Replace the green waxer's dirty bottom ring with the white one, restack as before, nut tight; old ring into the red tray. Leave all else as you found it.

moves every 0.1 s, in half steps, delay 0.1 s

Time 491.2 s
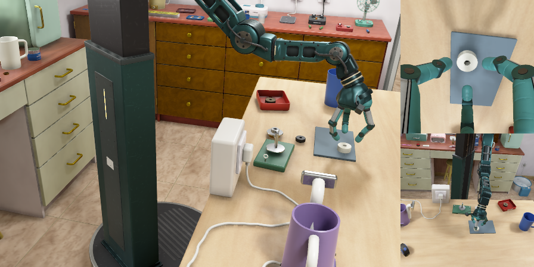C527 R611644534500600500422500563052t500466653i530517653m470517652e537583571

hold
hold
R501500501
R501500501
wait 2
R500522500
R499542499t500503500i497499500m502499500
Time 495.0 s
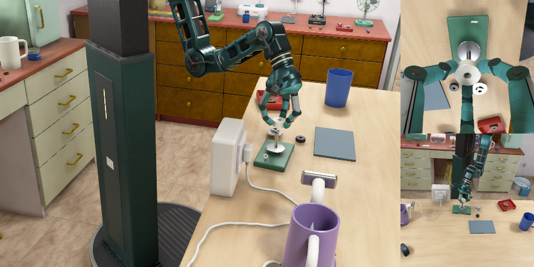C527 R558630524501600500442500581034t500475652i523513652m478513652e503604575

Ri495498499
Ri495498499
R499500499i495498498
hold
Re497494503
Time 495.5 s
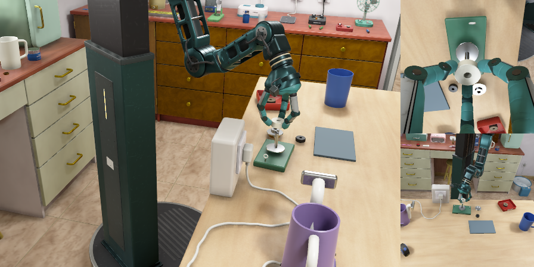C527 R557630524500600500442500581035t500475653i523513652m478513652e503604575

Re494488506
Re492482506
R500502500e490478507
Ri495499498e489474509
Ri495499498e487470510
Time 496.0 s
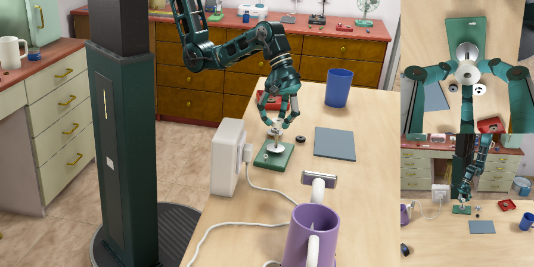C527 R558630524500600500442500581035t500475653i523513652m478513652e502601576

Ri495499498m504498498e487468510
Ri495499498e487466510
Ri495499499e489464509
Ri495499499e489462509
Ri495499499e490462507
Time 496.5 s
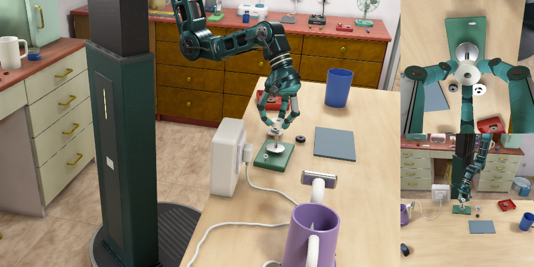C527 R557630524500600500442500581035t500475653i523513652m478513652e499592578

Ri495499499e490462507
Ri494499499m504498499e492462506
Ri494499498e494460506
Rt500504498i494498498e496464504
Ri494499498m505498498e496468504
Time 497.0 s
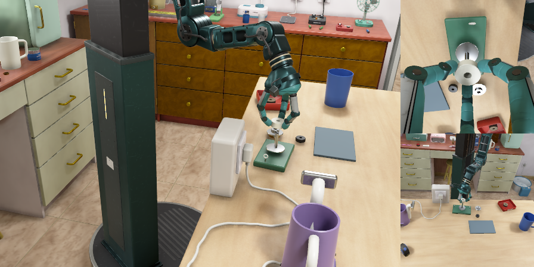C527 R557630524500600500442500581035t500475653i523513652m478513652e497581580

R500498500i495499498m505498498e497476503
Ri495499499e499482501
Ri495499499m504498499
Ri495499499e499492501
Ri494499498
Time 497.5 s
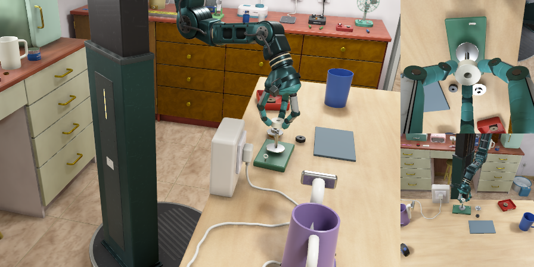C527 R557630524500600500442500581035t500475652i523513653m478513652e497575580

Ri494499498m505498498
Ri494499498m505498498
Ri494499498m505498498
Ri494499498m505498498
R501504501i494499498m505498498
R501510501i494499498m505498498
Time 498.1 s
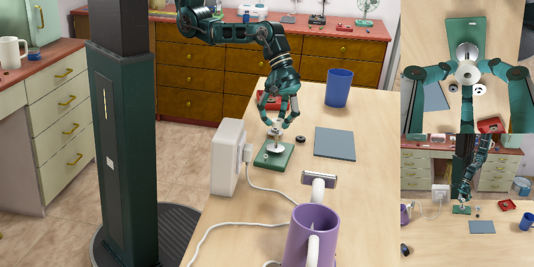C527 R557630524500600500442500581035t500475652i523513652m478513652e497575580

R501516501i494499498m505498498
R500520500i494499498m505498498
R500520500i494499498m505498498
R500518500i494499498m505498499
R500522500i494499498m505498499
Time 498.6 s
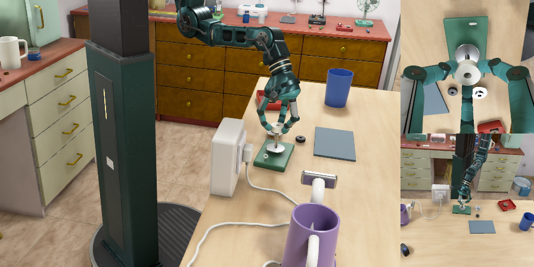C527 R558634524500600500442500581035t500475652i523513652m478513652e497575580

R500528500i494499498m505498498
R500534500t500503499i494499498m505498498
R500538500i495499498m505498498
R500538500i495499498m505498498
R500532500i495499499m505498499
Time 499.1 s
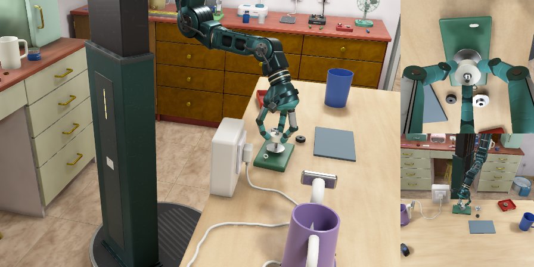C527 R558642524500600500442500581035t500475652i523513652m478513652e497575580

R500522500i495499499m505498499
Ri494499499m505498499
Ri494499498m505498498
Ri494499498m505498498
R499500501i494499498m505498498
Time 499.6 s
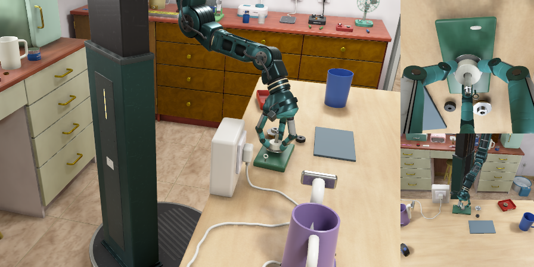C527 R558647524500600500442500581035t500475652i523513652m478513652e498574579

Ri494499498m505498498
Ri496499499m504499499
Rt500501500i499500500m501500500
R500500500500502500500t500499500i501500500m499500500
Rt500498500i501501500m499501500
Rt500498500i502501500m498501500
Rt500497500i502501500m498501500
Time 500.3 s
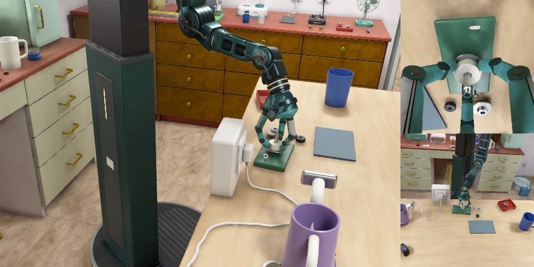C527 R558647524500600500442500582038t500473652i524514653m477513652e498574579

Rt500494500i505503500m495503500
hold
Rm496502500
R500490500
R500470500
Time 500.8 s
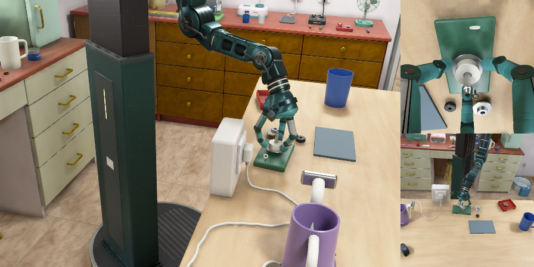C527 R558647524500600500442500582050t500467652i529517653m472516653e498574579

R500448500t500495500i504502500m496502500
R500430500t500492500i506504500m493504500
R502428513
R505444535
R510470559
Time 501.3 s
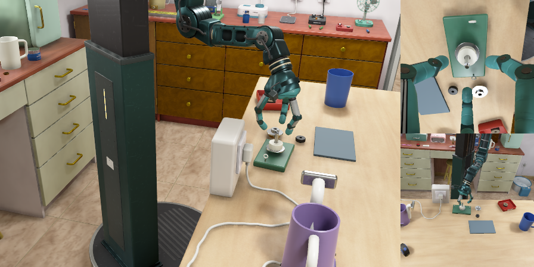C527 R558632526500600500442501582064t500459652i535520653m465520653e496575581

R513494579
R513514590
R513528593
R511538586
R511546575
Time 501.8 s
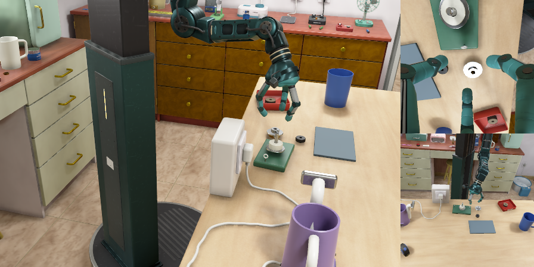C527 R561633547500600499442501582066t500459652i535520653m464521653e492577589

R509548556
R506542534
R503530517501500499500
R502514507
hold
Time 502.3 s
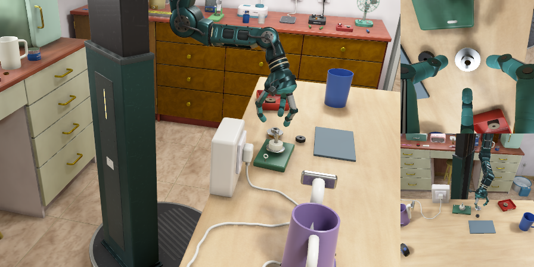C527 R563644558500600500442500582066t500459652i535520653m464521653e490577592

R499500499
hold
hold
R500514500
R499528501
